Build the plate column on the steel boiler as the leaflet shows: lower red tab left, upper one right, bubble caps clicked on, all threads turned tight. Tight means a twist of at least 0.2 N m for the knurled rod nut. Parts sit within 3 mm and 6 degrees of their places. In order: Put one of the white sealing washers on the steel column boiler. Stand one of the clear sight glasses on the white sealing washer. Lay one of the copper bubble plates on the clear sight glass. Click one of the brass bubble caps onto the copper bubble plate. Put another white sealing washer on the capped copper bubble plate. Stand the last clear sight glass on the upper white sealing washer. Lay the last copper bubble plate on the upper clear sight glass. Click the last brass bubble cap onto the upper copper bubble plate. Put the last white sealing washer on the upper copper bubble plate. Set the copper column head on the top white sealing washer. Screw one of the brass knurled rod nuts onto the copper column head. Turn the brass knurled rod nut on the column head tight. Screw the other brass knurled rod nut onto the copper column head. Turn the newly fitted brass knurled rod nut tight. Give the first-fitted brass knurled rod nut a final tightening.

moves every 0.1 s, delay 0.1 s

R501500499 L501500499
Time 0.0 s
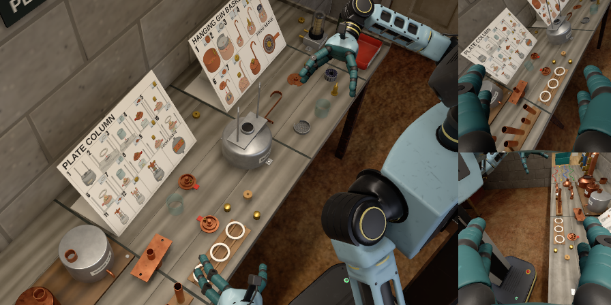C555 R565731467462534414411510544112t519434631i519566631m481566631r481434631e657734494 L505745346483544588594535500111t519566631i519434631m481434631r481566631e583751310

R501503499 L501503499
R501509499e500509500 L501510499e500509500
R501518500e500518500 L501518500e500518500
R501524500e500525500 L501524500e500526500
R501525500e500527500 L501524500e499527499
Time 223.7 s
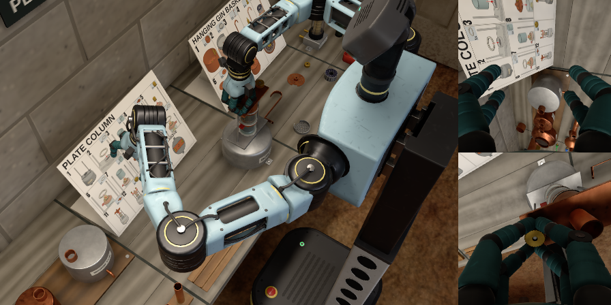C555 R509769479500600500581500558000t519495631i519506631m481505631r481494631e564717532 L441764427468594514577534447079t519548631i519453631m481452631r481548631e483712347

R501499500500525500500i500483492r500516493e500498500
R501499500500549500500r500516492
R501500500500568500500i500483491m500484491
R501500500500577500500t500511495i500482491m500482491r500517491e500501500
R502500500500580500500
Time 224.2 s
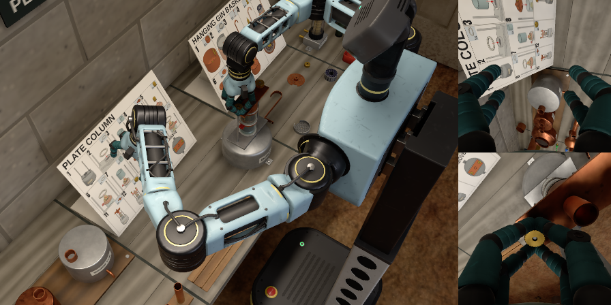C555 R509769479500600500599500511000t519495631i519506632m481505631r481494631e564717532 L441764427468594514577534447079t519548631i519453631m481452631r481548631e483711347

R502500500500581500500
R502500500500581500500e500502500
R501500500499582500500
R501499500499582500500
R501499500499582500500e500502500
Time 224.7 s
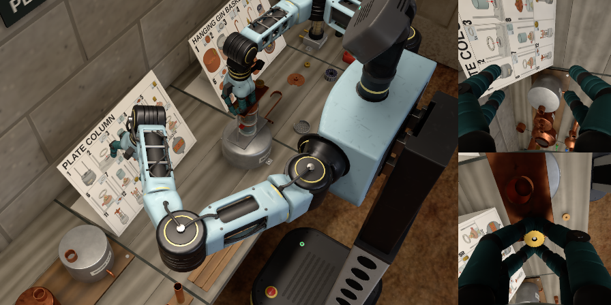C555 R509769479500600500554500416000t519495631i519505632m481505631r481494631e564718532 L441764427468594514577534447079t519548631i519453631m481452631r481548631e483711347

R501500500500582500500
R501500500500582500500
R501500500500582500500e500501500
R501500500499581500500
R502500500499581500500
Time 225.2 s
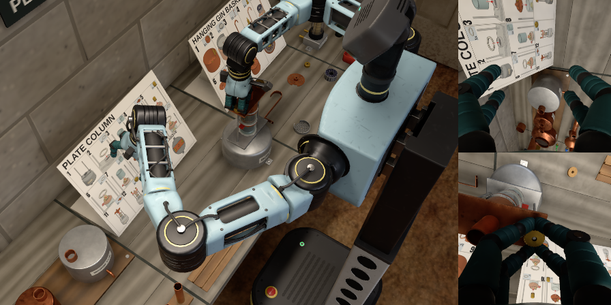C555 R509769479500600500448500415000t519495631i519505632m481505632r481494631e564718532 L441764427468594514577534447079t519548631i519453631m481452631r481548631e483711347

R502500500499581500500
R502500500500582500500e500502500
R502500500500582500500
R502500500500582500500
R501500500500582500500
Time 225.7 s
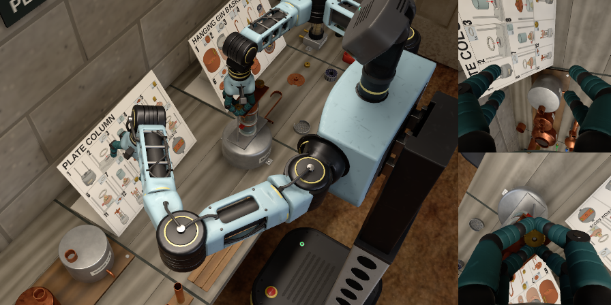C555 R509769479500600500400500509000t519495631i519505632m481505632r481494631e564720532 L441764427468594514577534447079t519548631i519453631m481452631r481548631e483712347

R501500500500582500500e499502499
R501500500500582500500
R502500500500582500500
R502500500500581500500
R501500500500581500500e501505500
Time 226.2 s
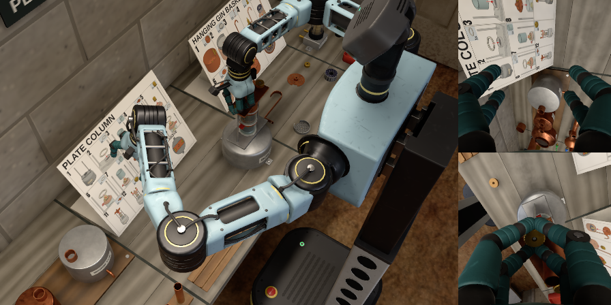C555 R509769479500600500465500594000t519495631i519505632m481505632r481494631e564721531 L441764427468594514577534447079t519548631i519453631m481452631r481548631e483712347

R501500500500577500500t500510495m500483491r500516491
R501500500500557500500t500506497i500489494m500489494r500511494
R501500500500533500500t500497499i500500497m500500497r500500498
Rt500492500i500508499m500508499r500492500
Rt500492501i500509500m500508500r500491501
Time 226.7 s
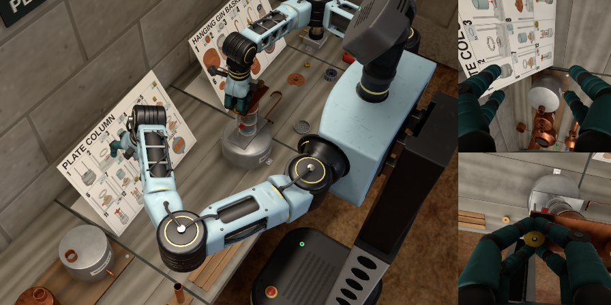C555 R509769479500600499543500590000t519493630i519506631m481507631r481494631e564723531 L441764427468594514577534447079t519548631i519453631m481452631r481548631e483711347

Rm500507501r500492501
R502499500i500505501
Ri500502500r500498500
Rm500501500
hold
hold
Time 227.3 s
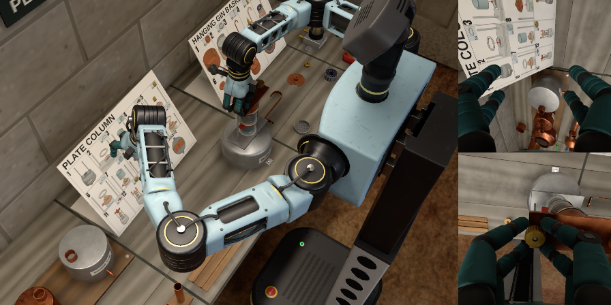C555 R509769479500600500545500589012t519486631i519515631m481514631r481485631e564723531 L441764427468594514577534447079t519548631i519453631m481452631r481548631e483711347

R502500500500476501500
R502499501500451501500e500495501
R502499501500431501500
R502499501500423500500
R501499500500420500500
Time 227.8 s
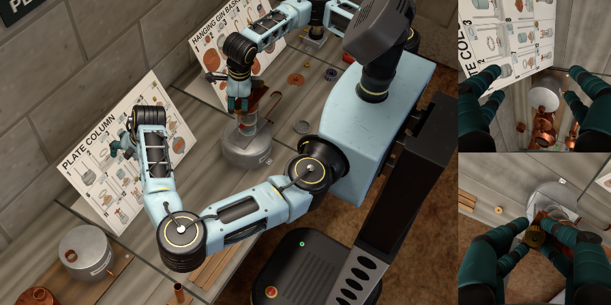C555 R509769479500600500486500599013t519486631i519515631m481514631r481485631e564721532 L441764427468594514577534447079t519548631i519453631m481452631r481548631e483712347

R501499500500419500500e499494500
R501500500500419500500
R502500500500419500500
R502500500500419500500
R502499500500419500500
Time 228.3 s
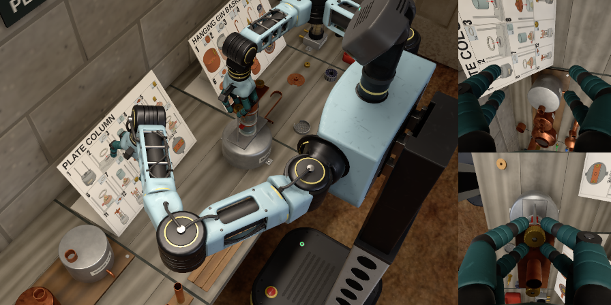C555 R509769479500600500405500532013t519486631i519515631m481514631r481485631e564720532 L441764427468594514577534447079t519548631i519453631m481452631r481548631e483712347

R501499501500419500500e500494501
R501499501500418500500
R501499501500418500500
R502499500500418500500
R502499500500419500500
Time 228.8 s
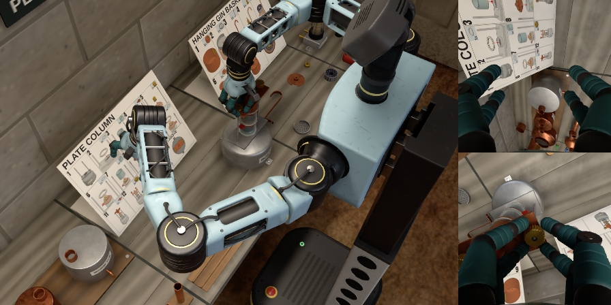C555 R509769479500600500430500429013t519486631i519515631m481514631r481485631e564719532 L441764427468594514577534447079t519548631i519453631m481452631r481548631e483712347

R501499500500419500500t500506500i500495500m500495500r500506500e500497500
R501500500500419500500
R501500500500423500500t500506500m500495500
R502500500500443500500t500506500i500495500m500495500r500506500
R502499500500467500500i500495500m500495500r500506500
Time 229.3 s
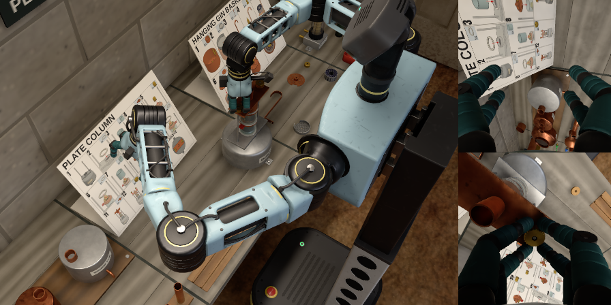C555 R509769479500600500526500404001t519493632i519510631m481509631r481491631e564718532 L441764427468594514577534447079t519548631i519453631m481452631r481548631e483711347

Ri500495500m500495500
Rt499505498i500495498m500494498r500506498
Rt499511495i500485493m500485493r500516492
Rt499514492i500480489m500480489r500521488
R501500500500504500500t500515491i500478487m500478487r500523486
R501500500500525500500t500512493i500481490m500481489r500519489e500499500
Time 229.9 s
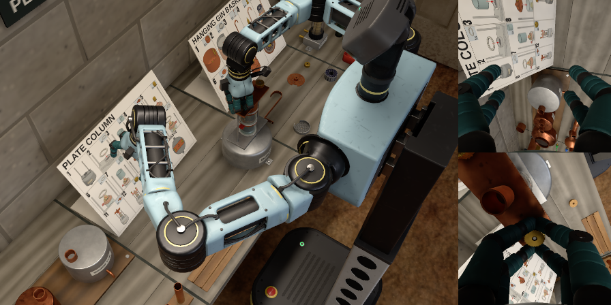C555 R509769479500600500538500408000t519496631i519507631m481506631r481495631e564718532 L441764427468594514577534447079t519548631i519453631m481452631r481548631e483711347

R502499500500549500500t500514492i500478488m500478487r500522487
R502499500500567500500t500514493i500479488m500477486r500524486
R501499500500576500500t499516491i500476485m500474484r500526483e500502500
R501500500500579500500t499518489i500473482m500472481r500529480
R501500500500581500500i500472481m500470480
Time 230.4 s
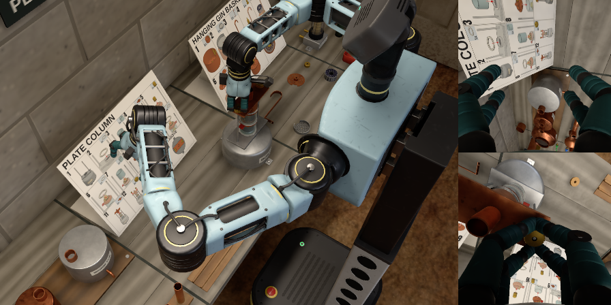C555 R509769479500600500467500405000t519498630i519505630m481505631r481495631e564718532 L441764427468594514578534447079t519548631i519453631m481452631r481548631e483711347

R501500500500582500500r500530480e500501500
R501500500500582500500m500473481r500528481
R502499500500581500500t500519488r500528480
R502500500500581500500
R502500500500581500500
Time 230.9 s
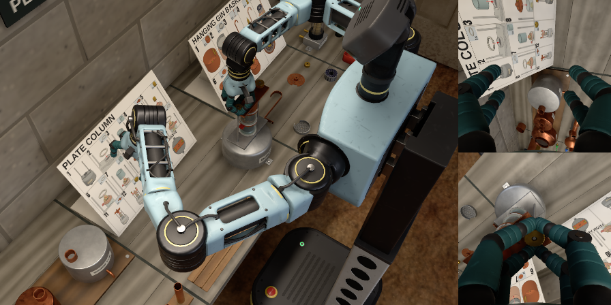C555 R509769479500600500401500487000t519496630i519506631m481504630r481497631e564719532 L441764427468594514577534447079t519548631i519453631m481452631r481548631e483711347

R502500500500582500500e500501500
R501500500500582500500
R501500500500582500500
R501499500500582500500
R501500500501581500500
